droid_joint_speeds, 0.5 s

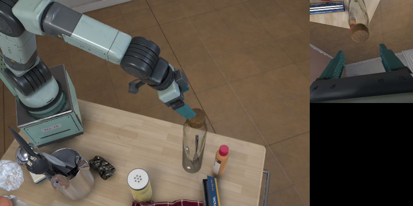R joints 60 20 20 89 11 47 -38, 446 -380 452, 48 -8 -87, 18 98 0, 80. Camera 254 -817 1115, 13 57 -81, 95 -31 -7

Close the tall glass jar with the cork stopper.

done
